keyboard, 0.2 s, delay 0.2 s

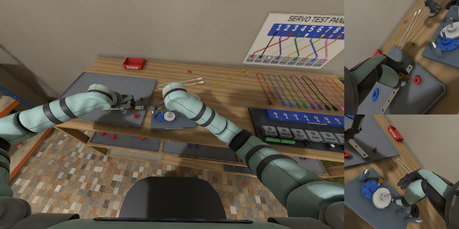R -8 441 348, 0 100 1, -7 -1 100, 30, tips 13 18 104, 20 61 106, 5 61 106. L -204 461 354, 0 100 -1, -26 -1 -97, 6, tips 13 -29 104, 20 -47 106, 5 -48 105. Base. Head 1 48. Camera 553, 0 82 57, 100 0 0

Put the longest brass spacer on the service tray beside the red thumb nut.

R> f1 L> a19 f22 w2 e2 x6
